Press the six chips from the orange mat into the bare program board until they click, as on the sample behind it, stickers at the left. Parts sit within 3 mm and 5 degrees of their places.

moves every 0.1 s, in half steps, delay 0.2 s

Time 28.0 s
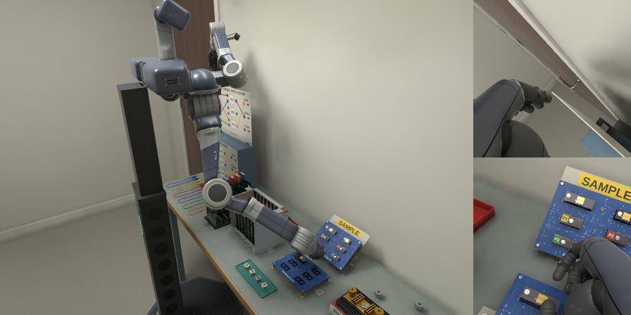C523 R554698477477591534585501553014t517526607i517567608m506544570r490542561l479540556e479618458 L476549667500600500519500402096t515512623i521394624m504394625r487393622l472396602e497543582

R499476578494464496500r500500502
R497482582496464496500m500500501r500500502
R493484584496464494500
R489486583497464492500r500499501l501499501e532498506
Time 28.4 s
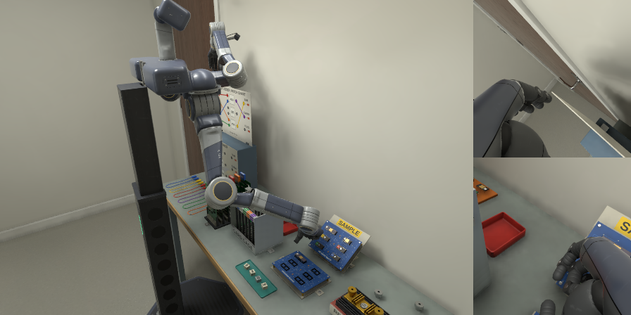C523 R555691494472593522566502575014t517526607i517568608m506543574r490541564l478540559e482616456 L476549668500600500519500402096t515512623i521394624m504394625r487393622l472396602e497543582

R487490585497466492500r500499501e536496508
R485492585497466492500
R483492585497464492500r500499501
R481494587499464492500
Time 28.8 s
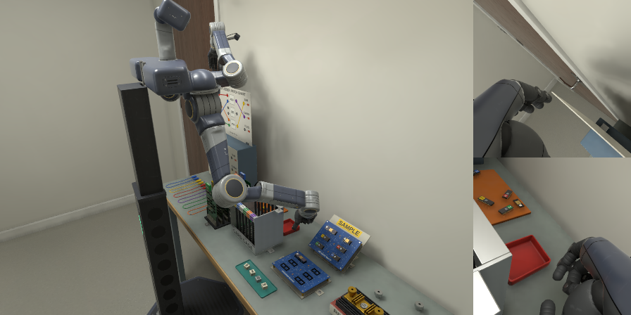C523 R553689513473595512543501590014t517526607i517568608m506543574r490541565l479539560e488616458 L476549667500600500519500402096t515512623i521394624m504394625r487393622l472396602e497543582

R479496587499466490500
R477498587499466490500e542498527
R473498586501466490500e546496531
R471500586501466490500e544496537
